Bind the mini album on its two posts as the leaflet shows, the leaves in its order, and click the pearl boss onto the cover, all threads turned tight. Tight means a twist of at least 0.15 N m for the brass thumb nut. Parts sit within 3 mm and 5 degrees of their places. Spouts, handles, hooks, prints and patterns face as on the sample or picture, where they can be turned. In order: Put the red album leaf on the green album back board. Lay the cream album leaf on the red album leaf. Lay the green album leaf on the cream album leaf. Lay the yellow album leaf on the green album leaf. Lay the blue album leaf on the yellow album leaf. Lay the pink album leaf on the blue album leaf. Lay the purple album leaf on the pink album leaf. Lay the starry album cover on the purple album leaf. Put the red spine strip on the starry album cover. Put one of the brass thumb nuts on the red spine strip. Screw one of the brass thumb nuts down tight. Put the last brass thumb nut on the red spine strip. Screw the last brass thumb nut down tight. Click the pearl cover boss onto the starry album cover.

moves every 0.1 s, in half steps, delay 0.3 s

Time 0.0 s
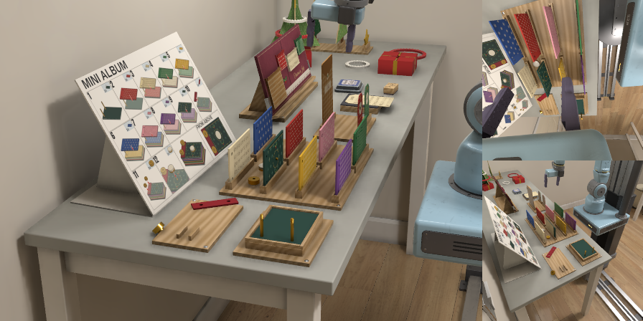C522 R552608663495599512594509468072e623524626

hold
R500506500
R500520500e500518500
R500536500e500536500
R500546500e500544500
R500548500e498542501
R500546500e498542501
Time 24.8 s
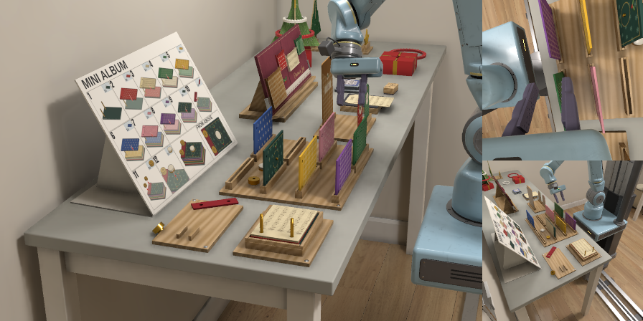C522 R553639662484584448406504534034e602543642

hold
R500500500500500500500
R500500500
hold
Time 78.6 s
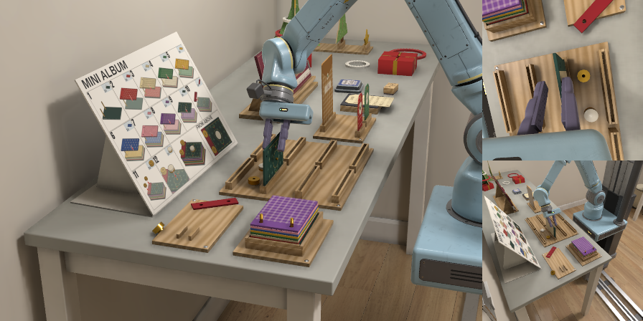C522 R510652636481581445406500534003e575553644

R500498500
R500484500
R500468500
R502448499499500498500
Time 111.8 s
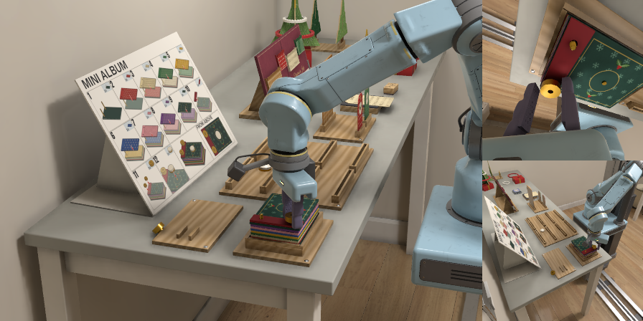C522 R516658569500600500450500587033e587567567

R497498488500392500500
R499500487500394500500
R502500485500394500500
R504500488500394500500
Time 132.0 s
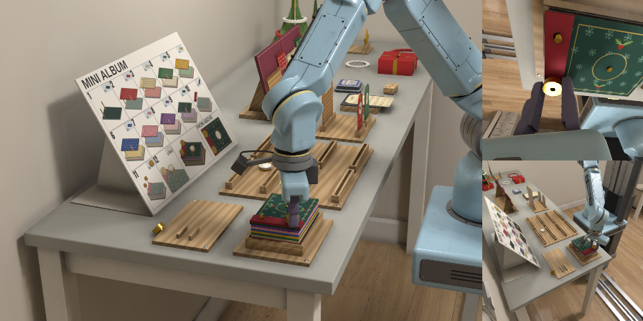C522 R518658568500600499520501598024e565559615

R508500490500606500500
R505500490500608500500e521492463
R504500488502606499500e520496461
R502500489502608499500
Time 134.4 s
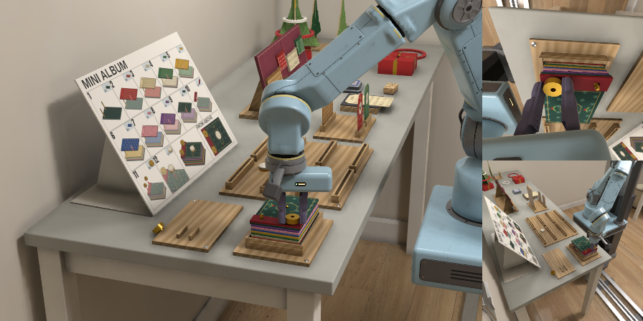C522 R515658566500600500404500527023e584563573

R511504502501608497500
R513504501499604498500
R511504498499586498500
R509504496499562498500
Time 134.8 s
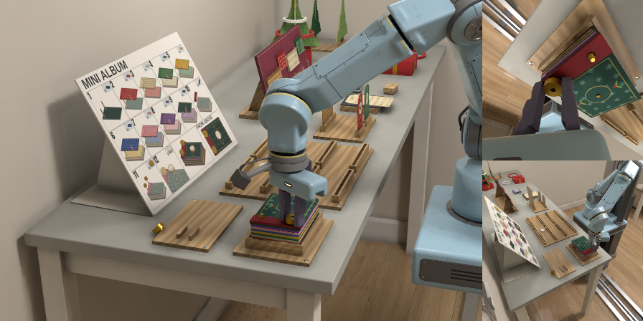C522 R516658568500600500453500588023e589568564

R507504496500534500500
hold
hold
hold
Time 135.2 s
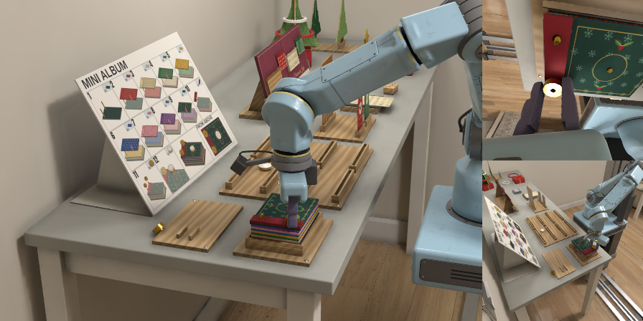C522 R518658568499600499508501600024e592572558

R504504495501516497500
R504504495501530497500e505524475
R504504495499522498500
hold
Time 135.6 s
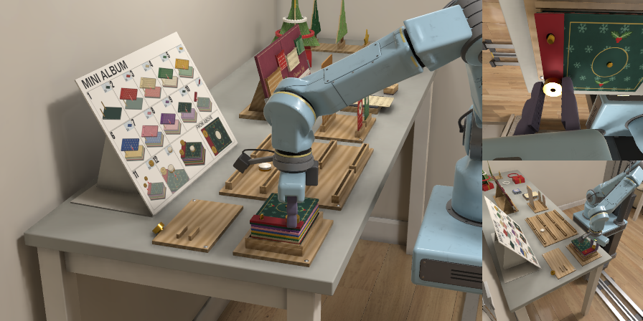C522 R518658568499600499512501599024e592573557

hold
R502504496499518498500e506528472
R504504495499532498500e511550455
R504504495500522500500
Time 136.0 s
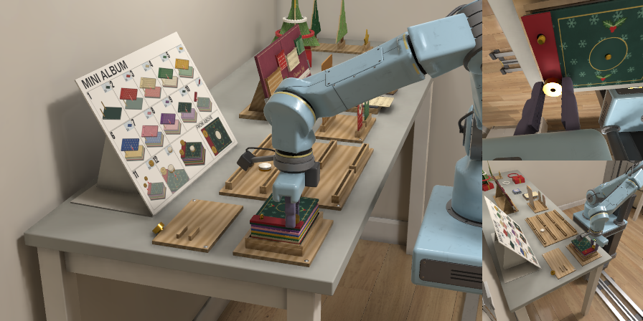C522 R518658568499600499526501597023e593575555

R502504496500508500500
hold
hold
R502504496499518498500e503532475
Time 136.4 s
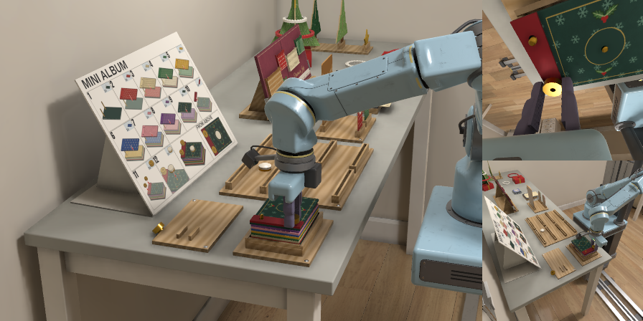C522 R519658568499600499540501592024e595581549

R504504495499532498500e505556456
R501504494500524500500
hold
R500504496499502498500
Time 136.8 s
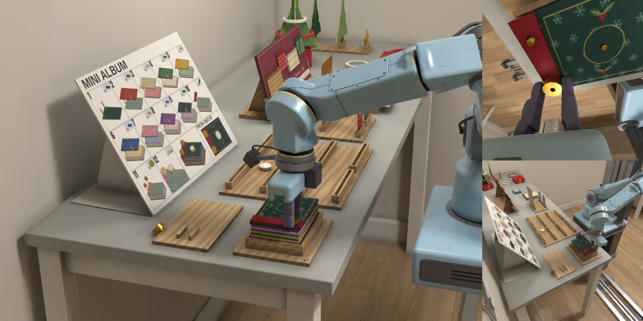C522 R519658568499600499548501588024e596587544

hold
hold
R501504497500500500510e498512494
R500504500500496500509e501518490
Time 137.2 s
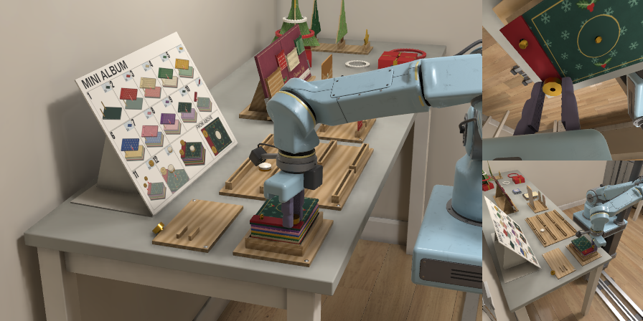C522 R520658568500600499554501584024e596588543

R498504501500478500500e497512495
R495504503499454498500
R490502504497428499500
R486502504498408501500
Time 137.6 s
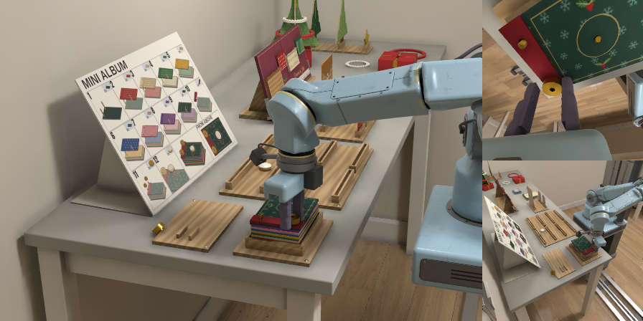C522 R520658568499600500552500586033e596591542

R487502501499400503500
R488502496498402501500
R490502495500420500500
R491502496500442500500e486472530
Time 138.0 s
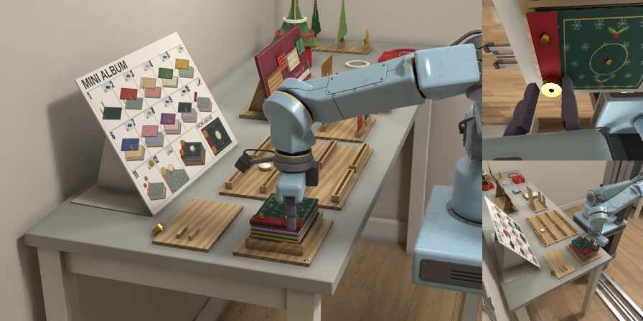C522 R517658569500600499488501599033e593581550

R496502498500468500500
R499502498500490500500
hold
hold
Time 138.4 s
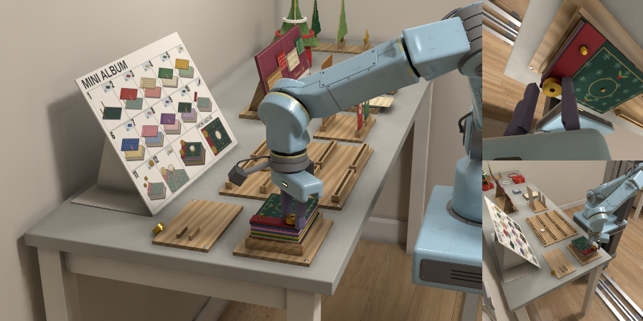C522 R516658568500600499447501585033e590575556

R502502499500500500486
R503502501503502501500
R506502501503520501500
R506502501500540500500
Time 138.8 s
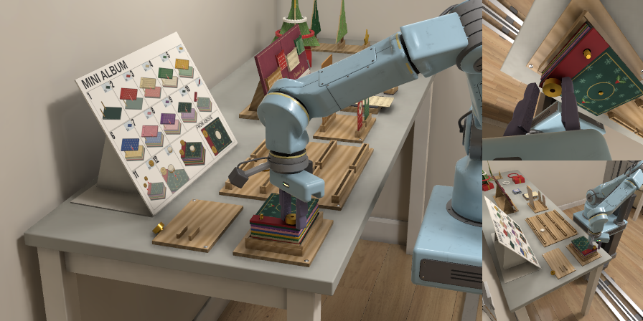C522 R516658568500600500445500584031e591575556

R508502502500564500500
R508502502500584500492
R510502501500590500500
R510502501500592500500
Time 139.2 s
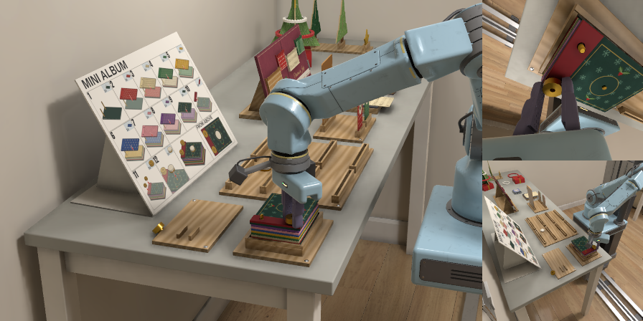C522 R517658568499600501479499598024e593578552

R509502499500576500504
R506502498500552500500
R503502501500528500500
hold
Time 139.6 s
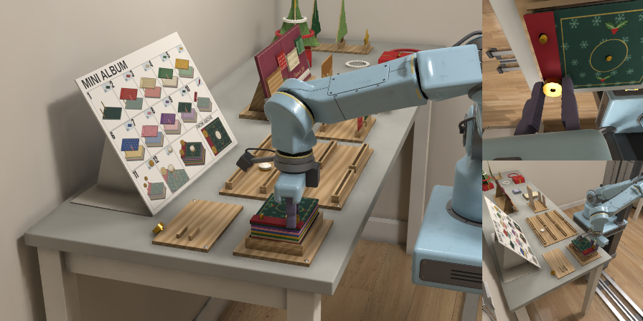C522 R519658568499600500538500593023e595587545

hold
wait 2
R503502501502518499500e503522486
R504504500500532500500e503548472
R502502499500524500500
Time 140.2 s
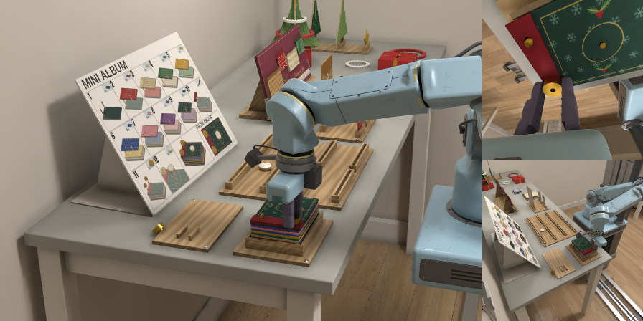C522 R519658568499600500545500589023e596589543

hold
hold
R502504499502516499500e500536481
R502504499502532499500e499564469
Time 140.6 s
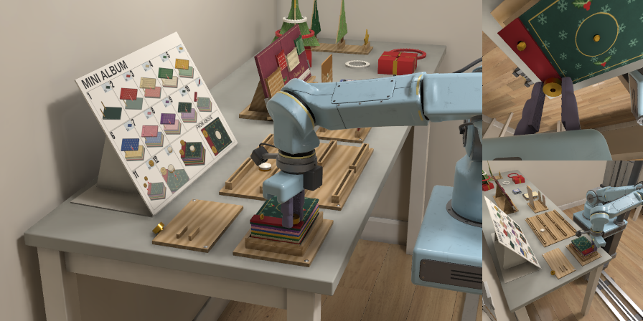C522 R520658568499600500559500581023e596595540

R502504499500524500500
hold
hold
R501504502500500500510e498516494
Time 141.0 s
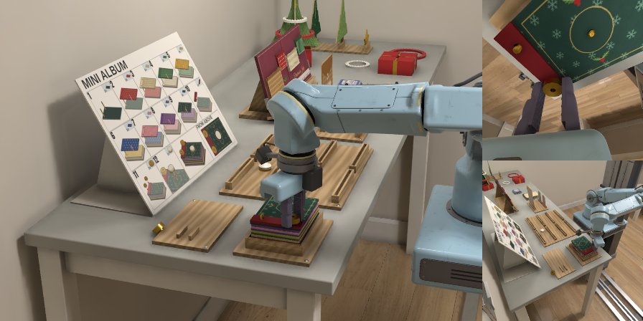C522 R520658568499600500569500572023e596603536

R502504503500496500500e499522491
R500504504502478499500e498512497
R497504507502456499500
R494502509500428500500
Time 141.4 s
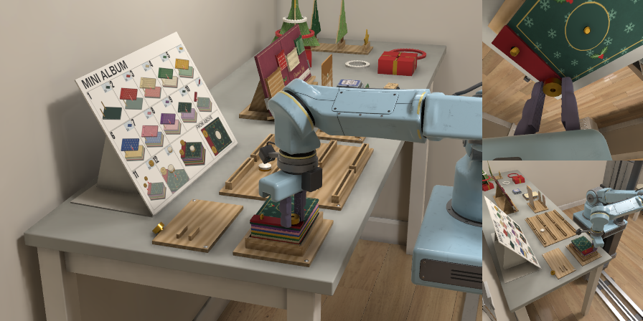C522 R520658568499600500570500572031e596605535

R489502509500406500500
R487502506500396500500
R487500501500396500500
R486498497500396500500
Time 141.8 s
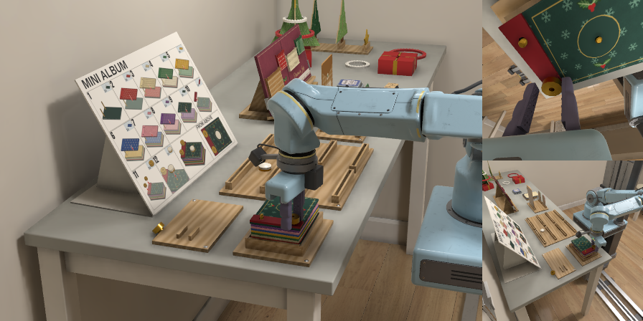C522 R519658569500600500535500594033e595598539

R486498493500396500500
R482498487498394501496
R482500483498394501500
R484504479498396501500
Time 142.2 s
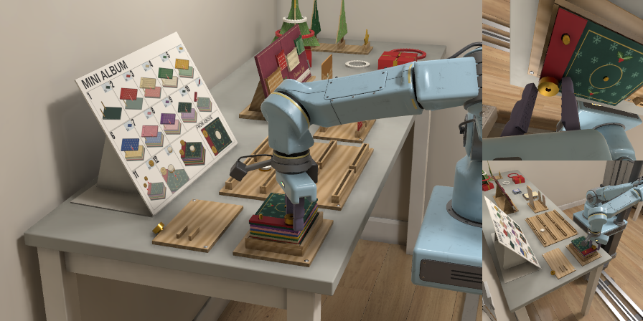C522 R517658570500600501459499591037e593585547

R487506475496398500500
R491508475496418500500
R497510485498442501500
R501508487499468498500
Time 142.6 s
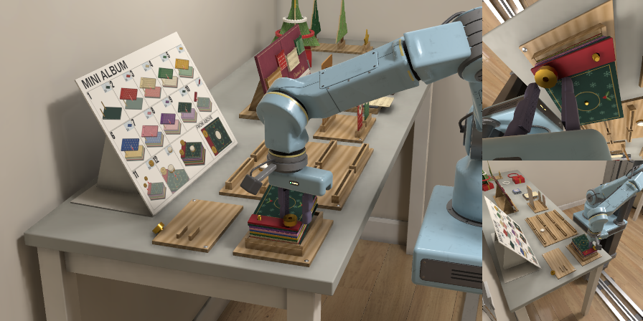C522 R515657567500600501403499525032e590575557

hold
hold
R502504499
R501502502498500501486
